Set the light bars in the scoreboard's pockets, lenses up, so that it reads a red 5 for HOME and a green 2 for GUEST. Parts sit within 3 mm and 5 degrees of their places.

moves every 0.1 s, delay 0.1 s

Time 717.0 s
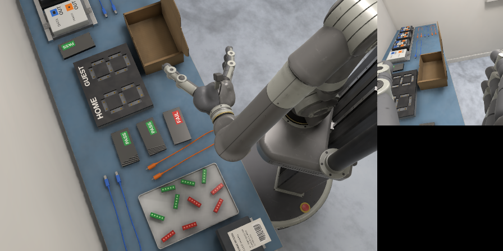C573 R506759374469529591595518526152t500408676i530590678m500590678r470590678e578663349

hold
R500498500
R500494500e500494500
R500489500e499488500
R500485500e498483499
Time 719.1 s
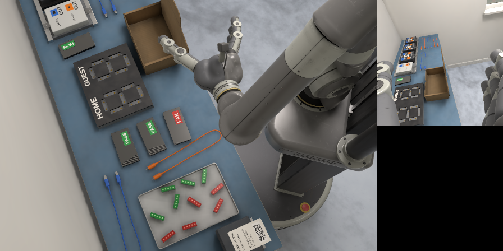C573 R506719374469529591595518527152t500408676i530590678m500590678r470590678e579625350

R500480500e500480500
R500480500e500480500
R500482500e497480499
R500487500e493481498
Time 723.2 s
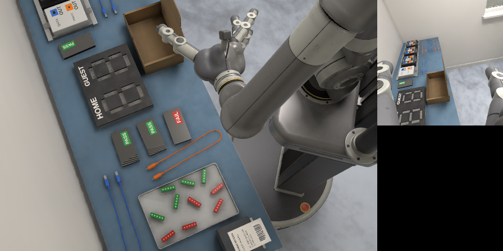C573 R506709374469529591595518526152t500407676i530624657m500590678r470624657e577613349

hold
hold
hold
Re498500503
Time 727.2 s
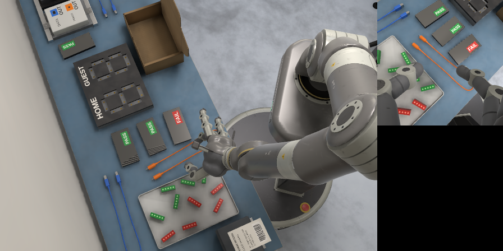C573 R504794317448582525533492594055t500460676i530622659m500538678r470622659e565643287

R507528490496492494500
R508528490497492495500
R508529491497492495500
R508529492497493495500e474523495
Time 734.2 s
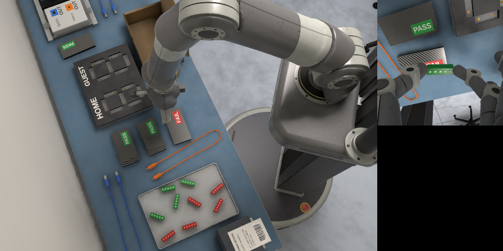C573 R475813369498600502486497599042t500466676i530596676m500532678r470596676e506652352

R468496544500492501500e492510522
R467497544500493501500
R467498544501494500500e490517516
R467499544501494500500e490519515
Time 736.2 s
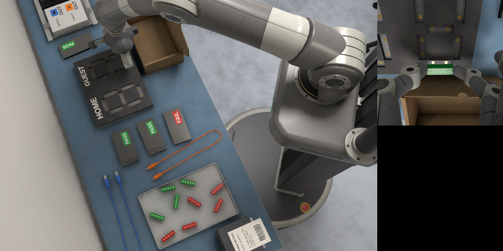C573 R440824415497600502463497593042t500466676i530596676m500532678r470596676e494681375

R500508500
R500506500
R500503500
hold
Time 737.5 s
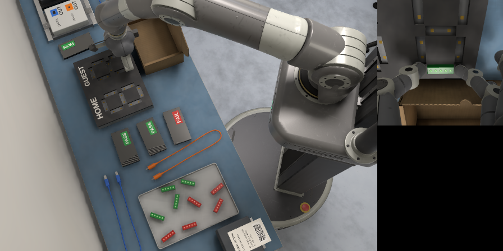C573 R440827415497600502463497593050t500463676i530596676m500536678r470596676e493683375

Ri500516490r500516490
Ri500514490r500514490
Ri500511492r500511492
Ri500509493r500509493
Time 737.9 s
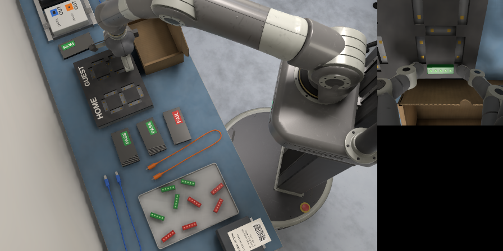C573 R440827415497600502463497593055t500460676i530617663m500538678r470617663e493683375

Ri500506495r500506495
hold
R501499500
R501497500
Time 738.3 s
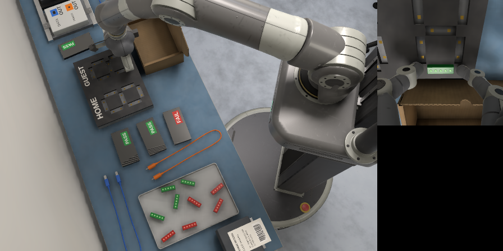C573 R440827415497600502463497593055t500460676i530624657m500538678r470624657e493683375

R500493500
R500488499
R502485497
R503487493500501500500
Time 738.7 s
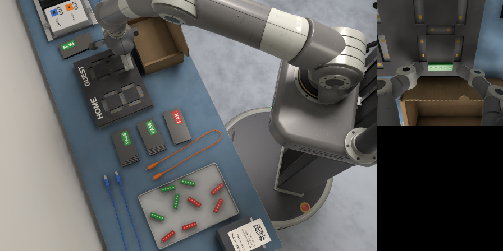C573 R440823415497600502463497593055t500460676i530624657m500538678r470624657e494679374

R503490491
R503495494499501500500
R501498498
hold
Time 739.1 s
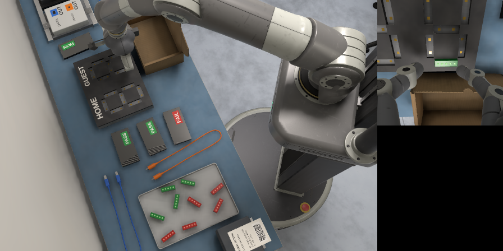C573 R441819412496600501464497593055t500460676i530624657m500538678r470624657e495675373

hold
R502497493t500504500m500496500
R506494486500501501500t500512500m500488500
R510492477500502502500t500512500m500488500
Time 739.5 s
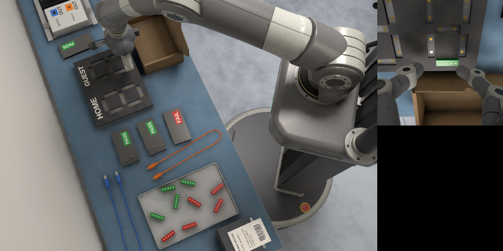C573 R442819410496600501465498593052t500461676i530624657m500536678r470624657e496673371

R514492468500504503500t500512500m500488500
R518494460499505503500t500503499i500500501m500495499r500500501
R522496457499505503500t500511497i500495504m500484495r500495504
R523498456499506503500t500502499i500499500m500497499r500499500
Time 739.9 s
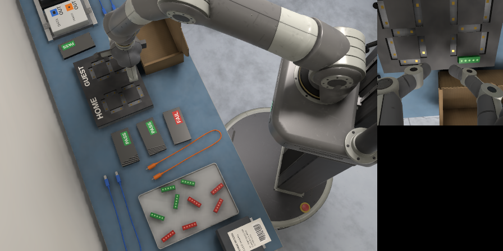C573 R447816397492600501470497595028t500473676i530625657m500524678r470625657e499665366

R524499455499507504500t500509497i500498501m500487496r500498501
R525501455499507504500t500500502i500506495m500504503r500506495
R526501456499506504500t500503500i500505495m500496500r500505495
R526501457499507504500t500509497i500501499m500487495r500501499
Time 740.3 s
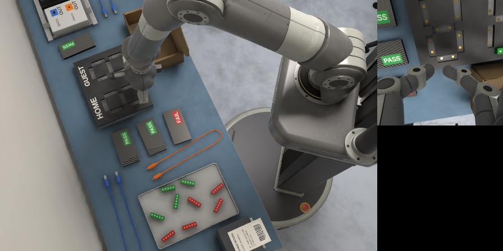C573 R459816375485599501481496598014t500478675i530620661m500516676r470620661e504655360

R526501457499507505500t500499501i500505496m500505501r500505496
R527502457499507505500i500503497m500509503r500505496
R527501457500507505500i500505496r500505496e501500510
R527501457500507505500t500497501i500505496r500503497e497503501
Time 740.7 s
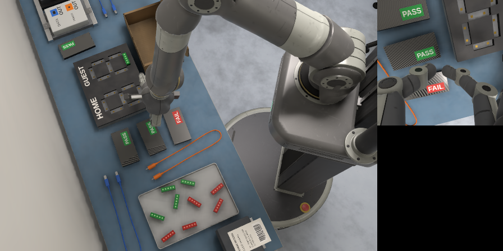C573 R471816356478598503492496600016t500479675i530620661m500518677r470623659e506652365

R526502456499507505500e494507495
R525503456499507504500r500502498e492510487
R525503456500507504500r500504496e491512478
R525503455501507504500e490514472
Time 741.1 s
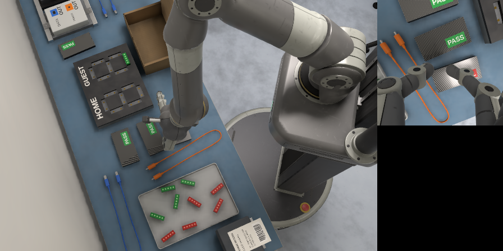C573 R482817339473596505502496600020t500477676i530624657m500520678r470621660e504655361

R525504455501506504500e490516466
R524507456500506504500
R522509456500505504500r500503497
R520511460501505503500
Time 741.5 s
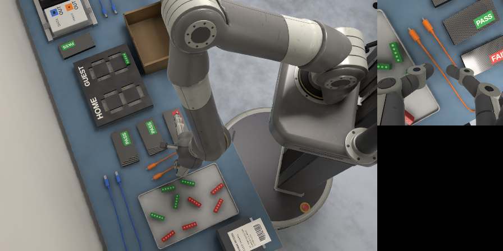C573 R493819319467594509513495599020t500477676i530625657m500520678r470622660e500662347

R517514465501504503500
R511516476500502502500
R507516486500501501500
R503510494r500503497
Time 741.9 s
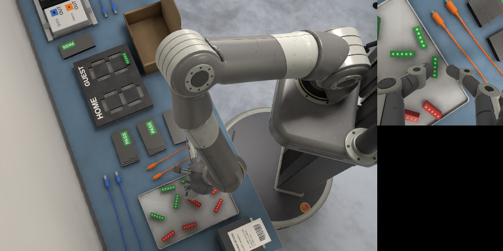C573 R500826304464592512519495598020t500477676i530625657m500520678r470621660e498674328

hold
hold
R500500501r500503497
hold
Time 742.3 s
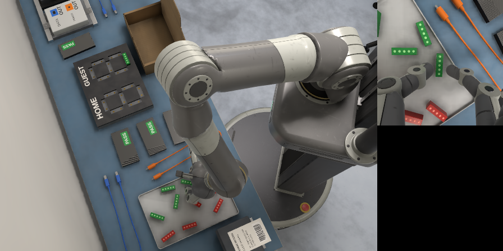C573 R501827303463592512519495598020t500477676i530625657m500520678r470620661e498675327

R500504500500501500500r500503497
R500508501r500503497e496510501
R500511501r500503497
R500511500499500500500r500503497
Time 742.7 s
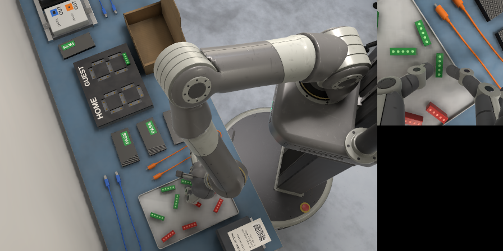C573 R501830303464592513520495598020t500477676i530625657m500520678r470618663e497678327

R500509500r500503497
R499507500r500504496
R500504500
Rr500506495
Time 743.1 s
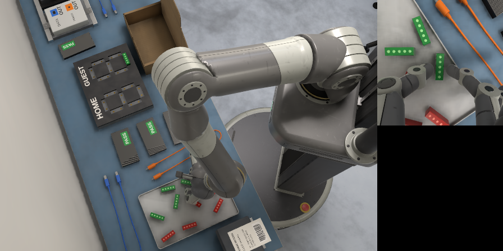C573 R500833303464592512520495598020t500477676i530625657m500520678r470615665e496681327

hold
R500500500
Rt500504500m500496500r500508493
Rt500505500m500495500r500507494
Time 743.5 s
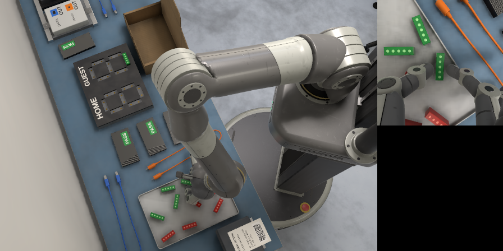C573 R501834303464592512520495598020t500477676i530625657m500520678r470618663e496681327

Rm500495500
Rt500505500m500495500
Rt500502500m500498500
Rt500502499i500498501m500496498
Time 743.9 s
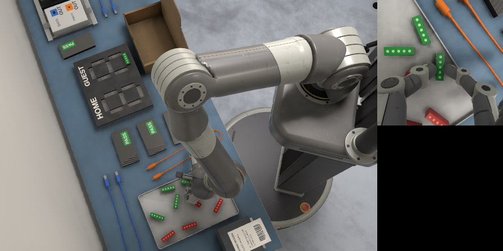C573 R501834303464592512520495598011t500482676i530625657m500516679r470624657e496681327

Rt500505498i500495504m500491496r500496503
Rt500507497i500493506m500488495r500492507
Ri500492506
Rt500508497i500492506r500492506e505495490
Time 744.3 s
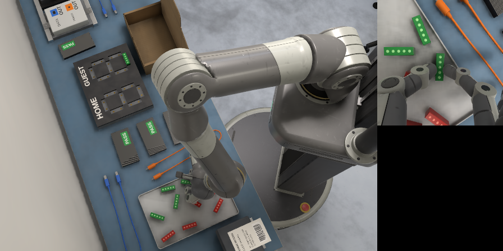C573 R501834303464592512520495598009t500482676i530618662m500514678r470619662e496681327

Ri500492506r500492506e511490478
Ri500492505r500492506e514488474
Ri500492505r500492505e515489474
Ri500492505r500495503e516490475
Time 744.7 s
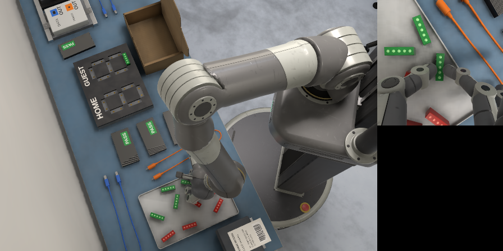C573 R501834303464592512520496598009t500483676i530608669m500515678r470609670e501677317

Ri500492505e516491476
Ri500492504r500496502e517492475
Ri500493504r500495503e518493475
Ri500494503r500495503e518494476
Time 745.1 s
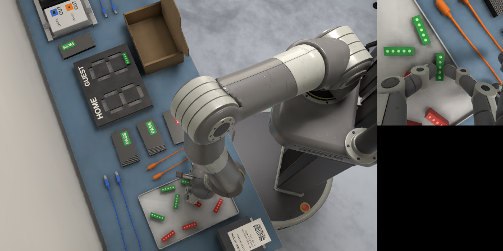C573 R501834303464592512520496598009t500483676i530599674m500515678r470604672e508673306

Rr500496502e518495477
Re519497477
R500499500e517496481
R500495500r500498501
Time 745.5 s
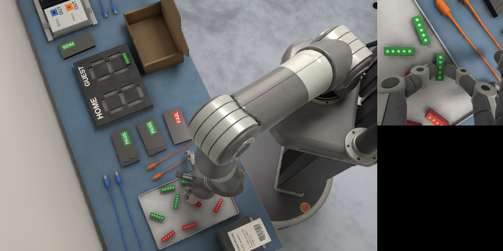C573 R501834303464592512520496598009t500483676i530595676m500515678r470599675e516671297

R500489501
R497482504500501500500
R492478509500502500500
R483479519500504500500
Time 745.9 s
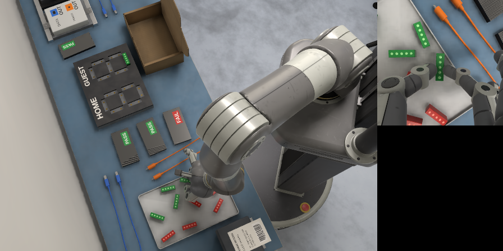C573 R499827305464592512522496598009t500483676i530595676m500515678r470598675e519664299

R473482529500507500500
R466487537500509500500
R464491539500510500500
R464494540501511500500
